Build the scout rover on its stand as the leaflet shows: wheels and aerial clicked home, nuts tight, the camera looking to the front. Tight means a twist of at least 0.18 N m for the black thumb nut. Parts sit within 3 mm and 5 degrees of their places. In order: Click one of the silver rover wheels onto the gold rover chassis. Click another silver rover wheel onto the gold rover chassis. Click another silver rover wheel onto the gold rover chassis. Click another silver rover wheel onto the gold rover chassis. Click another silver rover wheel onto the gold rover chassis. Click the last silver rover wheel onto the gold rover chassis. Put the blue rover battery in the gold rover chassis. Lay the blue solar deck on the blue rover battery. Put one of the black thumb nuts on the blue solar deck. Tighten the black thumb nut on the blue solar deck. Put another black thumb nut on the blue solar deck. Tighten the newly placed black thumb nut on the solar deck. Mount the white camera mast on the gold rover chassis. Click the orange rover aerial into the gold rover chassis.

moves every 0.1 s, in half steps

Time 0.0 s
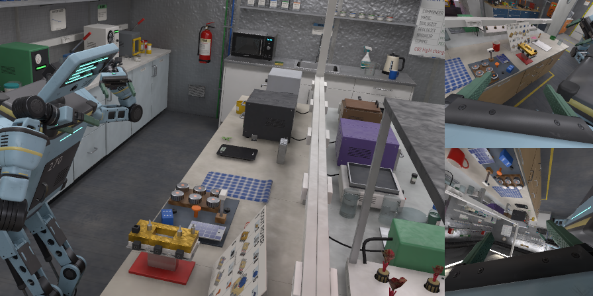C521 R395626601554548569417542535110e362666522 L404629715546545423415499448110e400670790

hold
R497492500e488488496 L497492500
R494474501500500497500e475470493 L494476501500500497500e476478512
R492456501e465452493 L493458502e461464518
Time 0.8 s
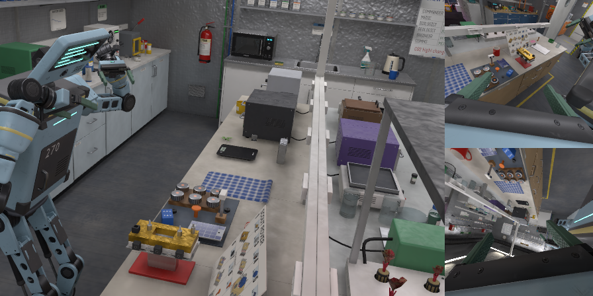C521 R393612601555547569417544535110e352651521 L402615716547544423414500448110e390658794

R511496499499500504500e468484503 L510494497501500506500e481494498
R510508497e483498499 L510506497e490504500
L506506499
hold
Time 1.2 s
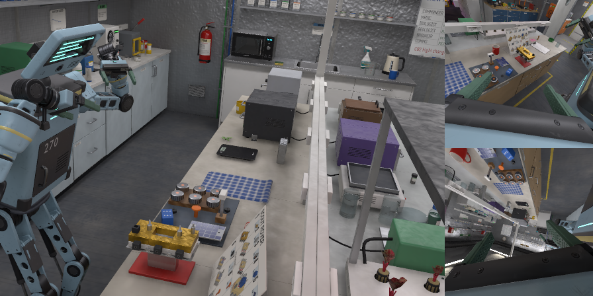C521 R395613601553548569416542535110e348650521 L404616715545545423414498448110e387658794

hold
hold
B507501500
B521504499
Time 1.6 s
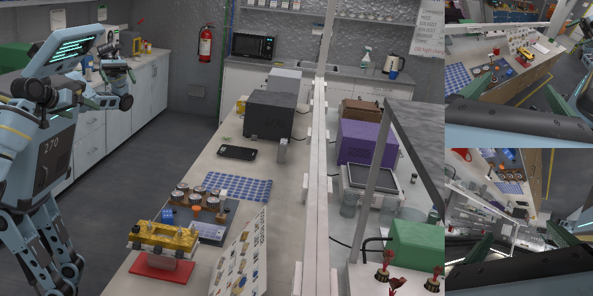C521 R395612601554548569417543535110e349649521 L404615715546545423414499448110e388657794

R506500499502500501500 B536506498
B548508497
R513502500 B556509497
B557510498
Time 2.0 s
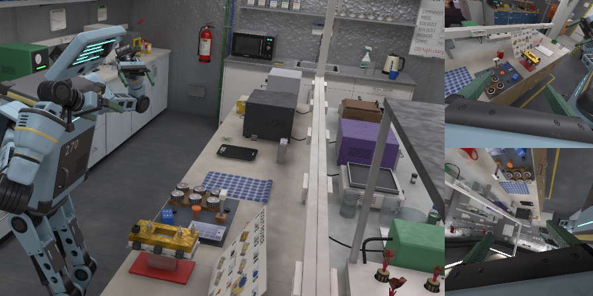C521 R418613599554548569417542536110e367649520 L428616714545545423414498449110e408657793

B552509498
B542507498
B529505498
B514502499
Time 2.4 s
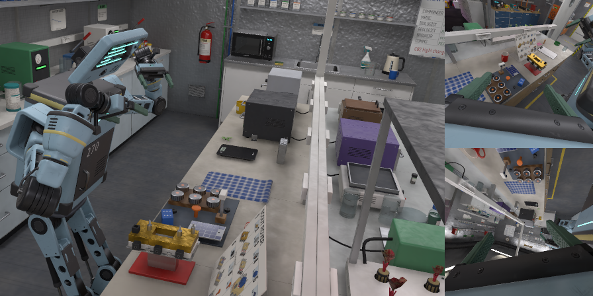C521 R435613598554548569417542536110e385649519 L446616712544545423414498449110e428657792

hold
hold
hold
hold
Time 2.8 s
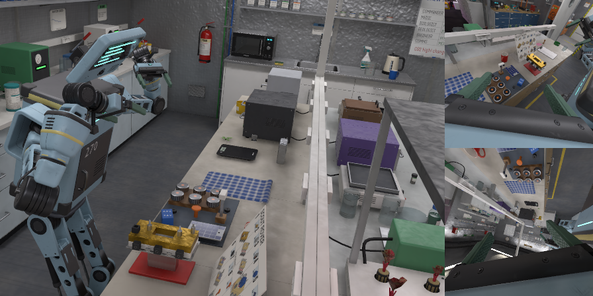C521 R433612598555548569417542536110e386649519 L443615712545545423414499449110e429657792

hold
hold
hold
hold
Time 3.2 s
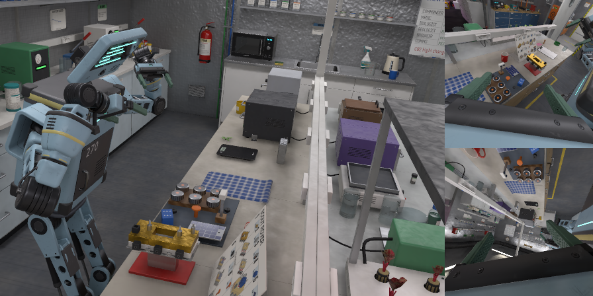C521 R434612598554548569417542536110e386649519 L444615712545545423414498449110e429657792

hold
R502500504503500502500
R501496506511498506500
R500494510516496509500
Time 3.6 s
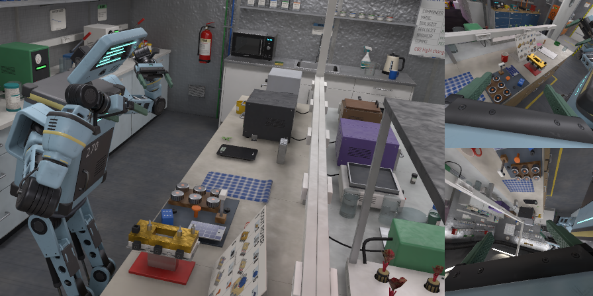C521 R434612599552546572415538538110e386650519 L444615712545545423414498449110e429657792

R500490513520496513500e502506501
R502486517525494517500e500506500
R502482517531494521500e499510502
R504478518539494525500e502516504
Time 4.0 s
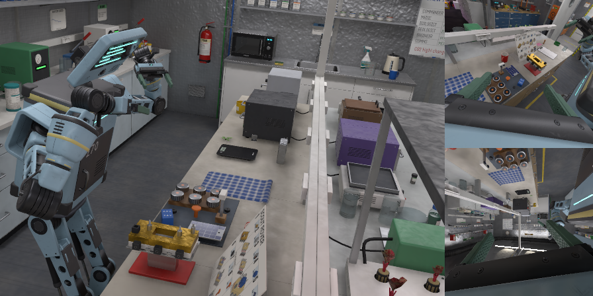C521 R434609602543537582410518539110e387651519 L444615712545545423414498449110e429657792

R506474515544494528500e502518504
R511470511549492535500e504520505
R515460507554492539500e504520505
R521456499557494544500e504522505
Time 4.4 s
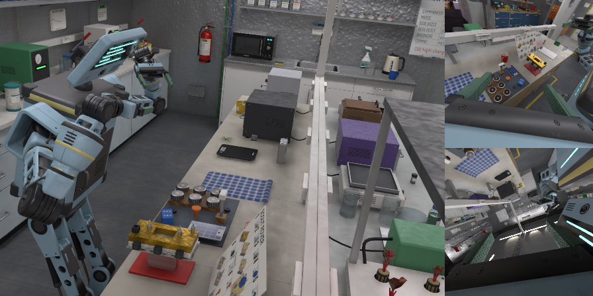C521 R437601605531514594408478534110e387655520 L444615712545545423414498449110e429657792

R530454490562494547500e502526507
R539452479567492551500e500528507
R552452464572492557500e498528509
R570460448577494564500e498532509
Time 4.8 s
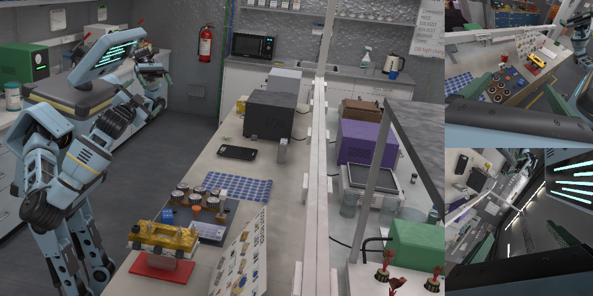C521 R446590599527478594427432505110e387661522 L444615712545545423414498449110e429657791

R582468432580494566500e498534509
R597486416582494570500e497536510
R609504400587494574500e496536512
R623530385593496576500e493536512
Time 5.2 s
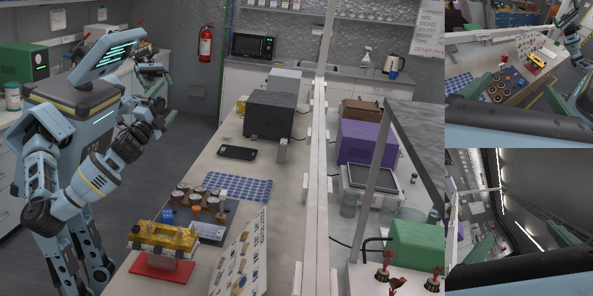C521 R468588580545444570472417452110e387668524 L444615712545545423414499449110e429657792

R632566374596498578500e492538514
R632598367596502578500
R625628366596504578500
R607640373595508573500
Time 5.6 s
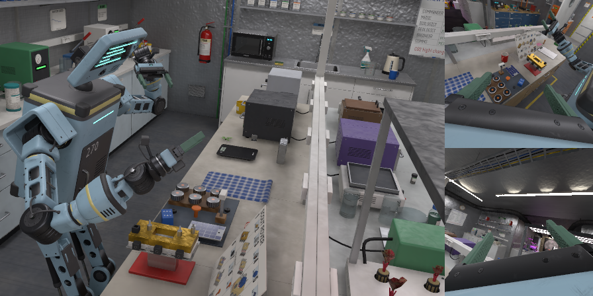C521 R496610552579446528510465407110e385676527 L444615712545545423414498449110e429657792

R583628375593514563500
R559610367587520554500
R538596365578524547500
R521592377568522542500
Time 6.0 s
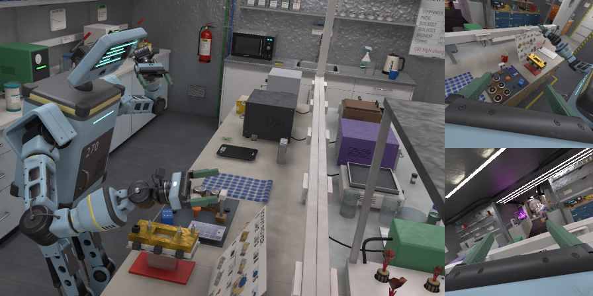C521 R508633524597476491499529404110e384677527 L444615712545545423414498449110e429657792

R509596393565520540500e496490495
R500604412564518541500e500498500
R492608431564514541500e501500498
R485608451562510540500e500498497
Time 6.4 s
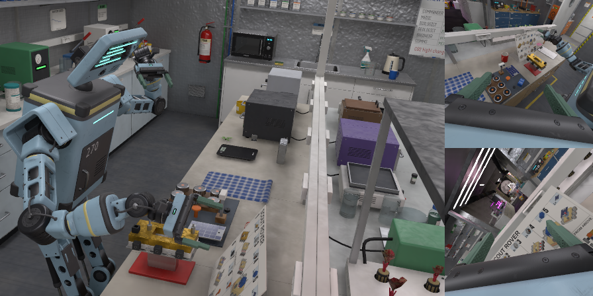C521 R509656506597514478475566429110e383676526 L444616712544545423414498449110e429657792

R479604469561506539500e500496497 L500500500
R471592485560502536500e500494497
R466588502560498536500e500496497
R463576515559496535500
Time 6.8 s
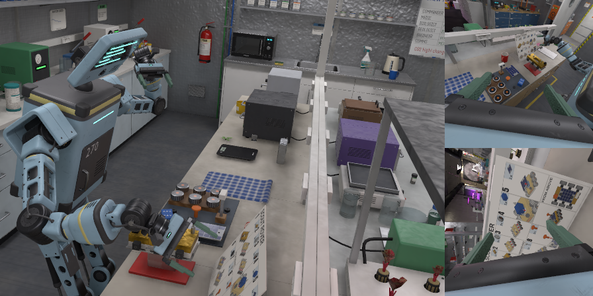C521 R503676504588547493454581463110e383675526 L444616712545545423414498449110e429657792

R462564526556492533500
R460548535554490529500
R460536540552488524500
R460524542551486522500
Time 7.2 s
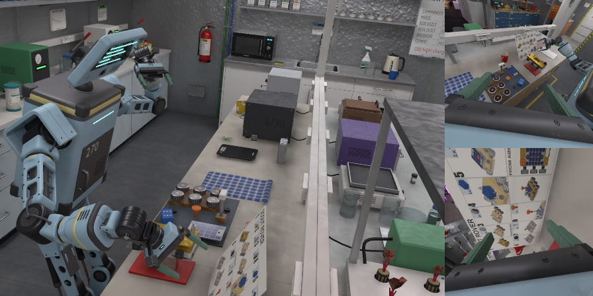C521 R494686512576561522440579490110e383675526 L444615712545545423414498449110e429657792

R459514544548484519500e500494497
R460502542545484517500e498492496
R461492541540484513500e500494497
R464488538538482509500e503498500
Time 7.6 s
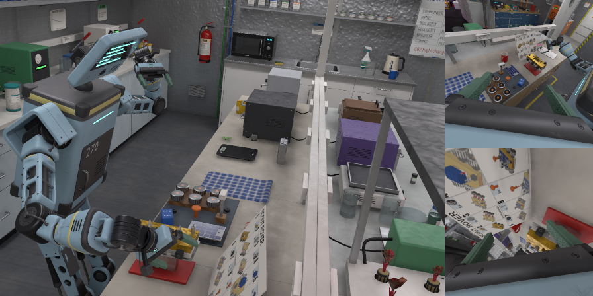C521 R486686521565557550431572506110e383674525 L444615712545545423414498449110e429657791

R464482533537482508500e503498500
R465478529532482507500e503498500
R467476523529484505500e501498498
R471476518526486502500e500498500
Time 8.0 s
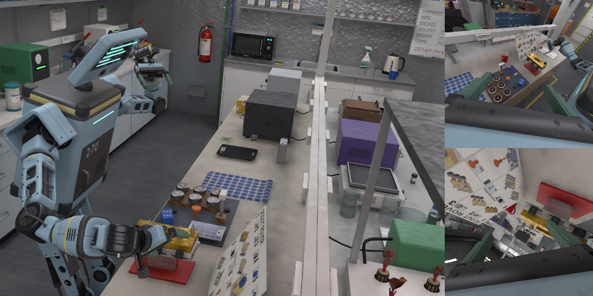C521 R478681526555546570427567514110e383674525 L444615712545545423414498449110e429657792

R475478516523488500500e500498500
R477478513518488499500
R480484510516490499500
R484486508513492500500
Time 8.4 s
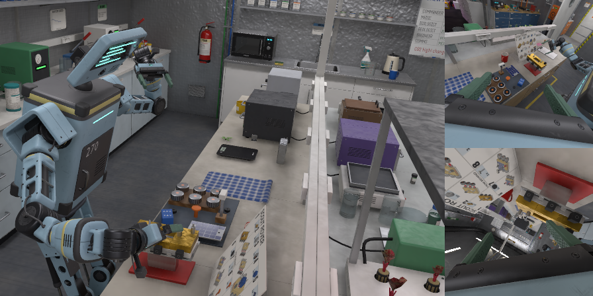C521 R474677528549536579426565516110e383674525 L444615712545545423414498449110e429657791

R486488505510494500500
R490490503507494500500
R496496502
R499498502
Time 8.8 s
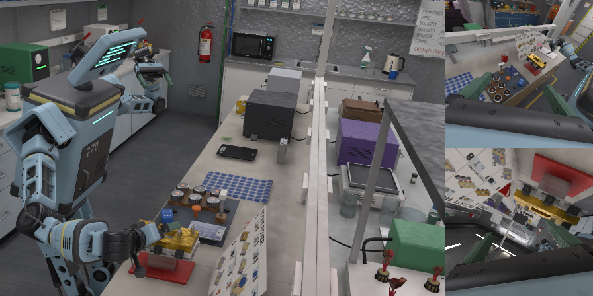C521 R472675529546533583425564516110e383674525 L444615712545545423414498449110e429657791

hold
hold
hold
R506518499500500500485 L504506498502506497500
R511536499500500500460 L509512494504512491497
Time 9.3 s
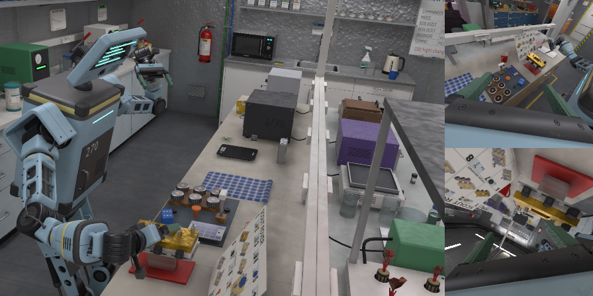C521 R473678529546533583425564516097e383674525 L445616712543545422412501452110e429658791

R517560498502500501460 L517522491508518486500
R522578494500500500460 L520528487511524483500
R526592495500500500460 L521530489513528480500
R528594496500500500460 L521532489514528478496
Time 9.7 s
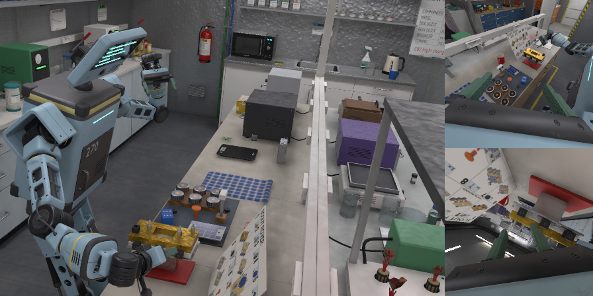C521 R478695528546532583425564517040e390677529 L449622710535546419406516469103e434666785

R525586504500500500460 L523532487513528480500
R521570511500500500467 L524532488513528480500
R517542521 L524534488511530479500
R512520524 L524534488510530477495e505532476
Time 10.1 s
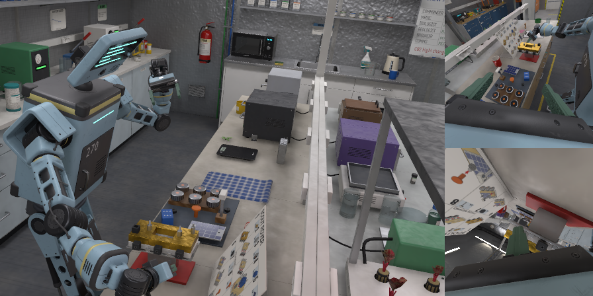C521 R483707531546532583425564517000e399678535 L454629707524549416406533492098e437674779

R505508519 L524534488510528477500e496526489
R503502512 L524534488510528477500e486518502
L525536487508528476500e489520494
L527538488507528475496
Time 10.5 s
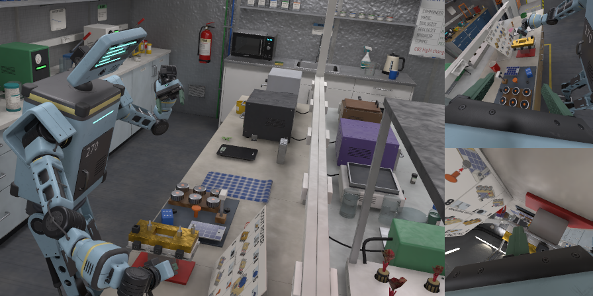C521 R483708533546532583425564517000e397681535 L459637704515551415414549514094e436679777

L528538486507528475500e502524481
L530538487507528475497e493510500
R500498500 L530540487508526473500e494510498
L530542487508526473497
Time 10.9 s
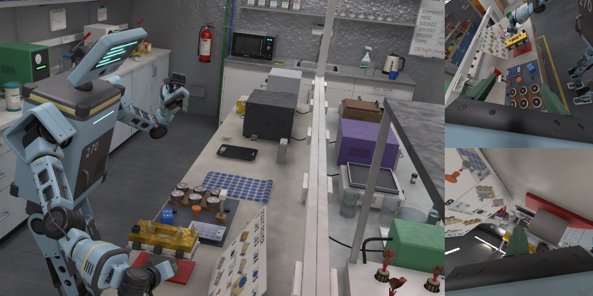C521 R483708533546532583425564517000e397681535 L465646701507554416430563534088e435683775

L534542486508526473500e502514484
L537544485508526473497e497502500
L537548485509526472500e497502500
L539552485509524472496e504510488
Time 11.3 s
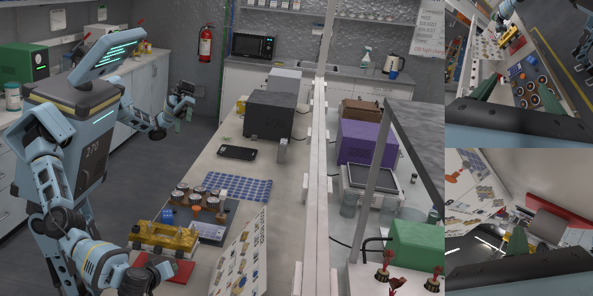C521 R483708533546532583425564517000e397681535 L473656698502558418452572550081e435684773

L542552484510522470500e510512480
L545556484513520473497
L545556484516520472500
L545556484517518471497
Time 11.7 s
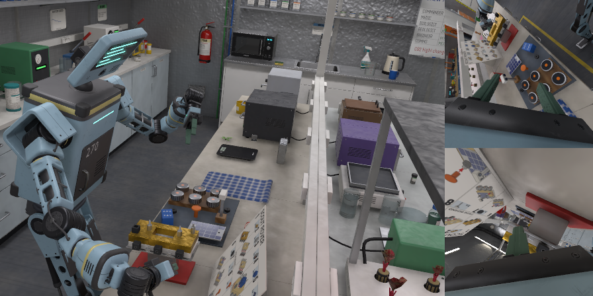C521 R483708533546532583425564517000e397681535 L483668694502565424476574563075e438686769

L547558485520516470500
L549558485523514473497
L548556486525510474500
L545556487527510475500
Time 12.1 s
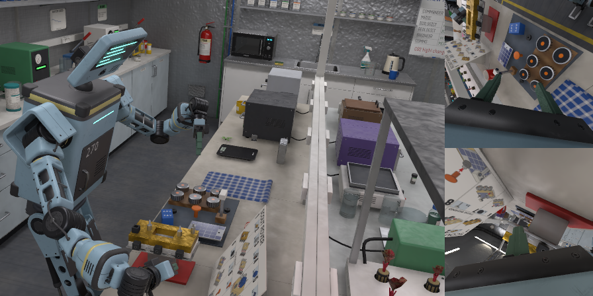C521 R483708533546532583425564517000e397681535 L493680691509576436497564577072e441686765

L544554488529508475500
L543552490529508475500
L543550490530506477500
L542546492531506479497
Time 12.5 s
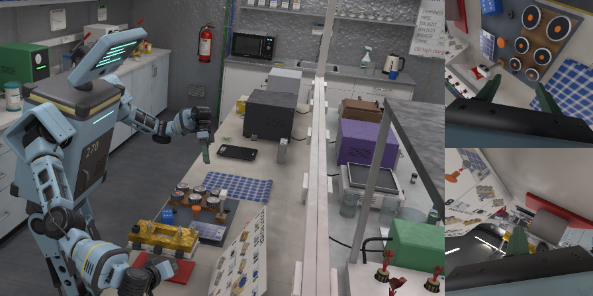C521 R483708533546532583425564517000e397681535 L502692689520586454512545589071e445685762

L539544492531506479500e517498475
L538544494531506479500e515500474
L538542494531506479500e517498475
L538542494532506481500
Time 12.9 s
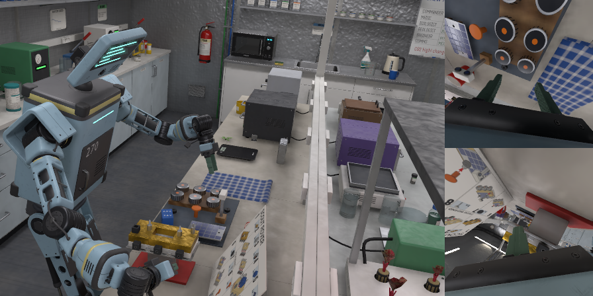C521 R483708533546532583425564517000e397680535 L510701687532591474522520596069e449684757

L535538494529506482500
L529532495526506482500
L521532496520504487500
L512530497510502493500
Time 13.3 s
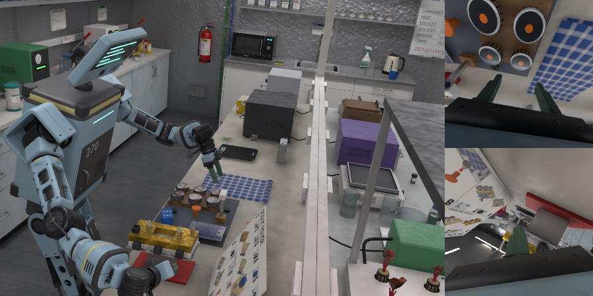C521 R483708533546532583425564517000e397681535 L516708686540591488526501596069e451684752

L506524499
L502514501
L500508500
hold
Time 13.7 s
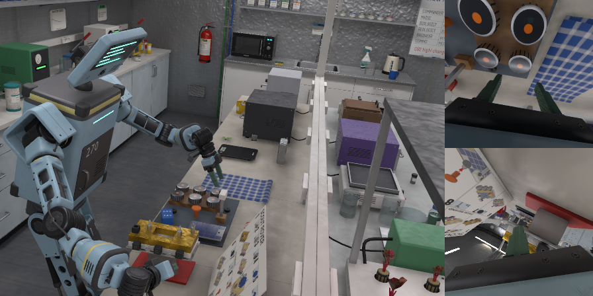C521 R483708533546532583425564517000e397681535 L516711686541591489526500596069e451685752

hold
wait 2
L497518500
L496538499502500501500
L497552498
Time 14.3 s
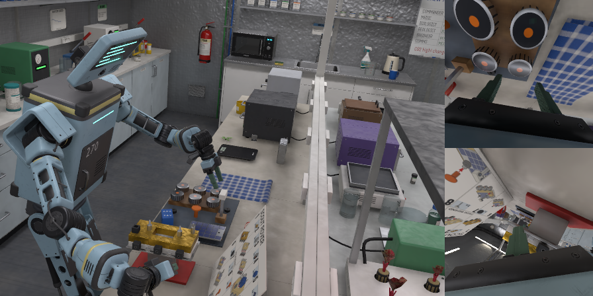C521 R483708533546532583425564517000e397681535 L516715686541591489526500596069e450686752

L498554496e484524495
L498550499
L499538502
L500520500
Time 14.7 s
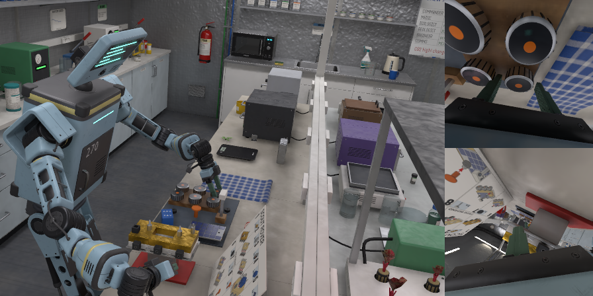C521 R483708533546532583425564517000e397681535 L516725686540591489526500596069e447690752

hold
hold
L500500500500500500475
hold
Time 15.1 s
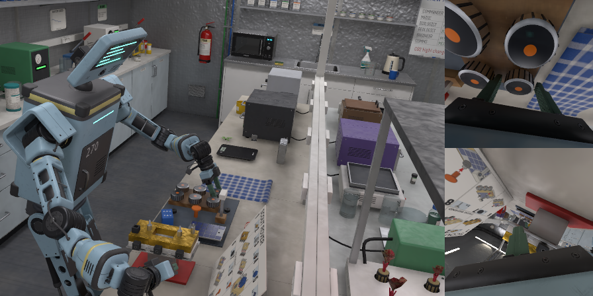C521 R483708533546532583425564517000e397681535 L515726685540591489526500596065e447690752

hold
hold
hold
hold
L500484500
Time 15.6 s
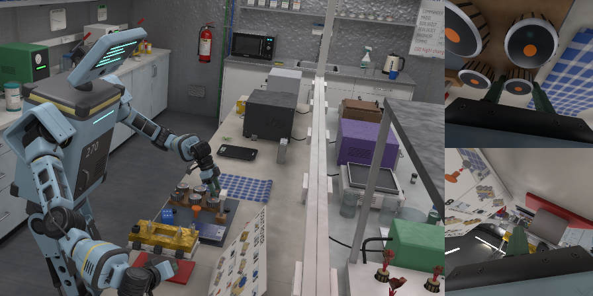C521 R483708533546532583425564517000e397681535 L515726685540591489526500596054e447690752

L500464500
L498444499
L495438494498498503500
L489448471488494509500e516494479
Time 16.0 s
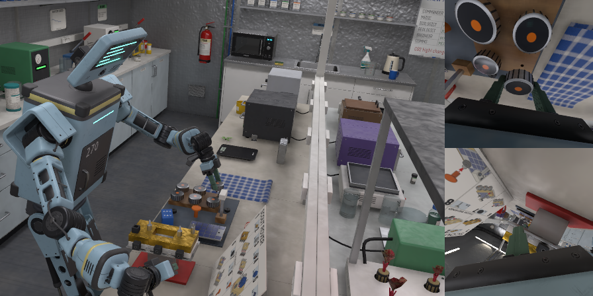C521 R483708533546532583425564517000e397681535 L515714684539591488525502597054e450686752

L482466448479490517500e512508461
L474484435474486521500
L474492432474484521500
L471502433474486521500
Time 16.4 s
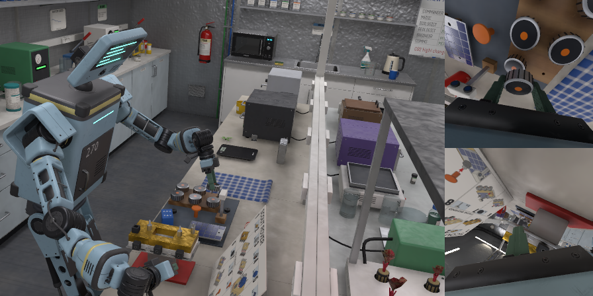C521 R483708533546532583425564517000e397681535 L509711671528593475513522597054e452689743

L474500432474486521500
L474500432473486522500e493524457
L474498432473484522500e490526454
L475500433474484521500
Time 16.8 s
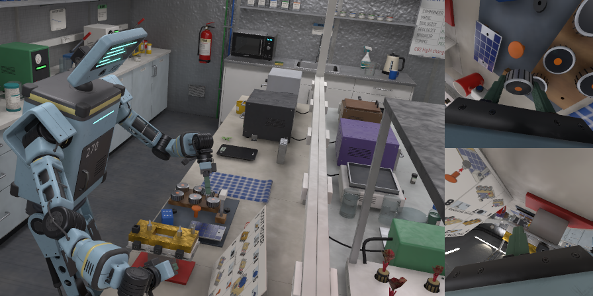C521 R483708533546532583425564517000e397681535 L504711656517590459497542591054e451693734

L477498432473486519500
L477498432473486519500
L479496431473484522500e483522457
L482496431473484522500e481522453
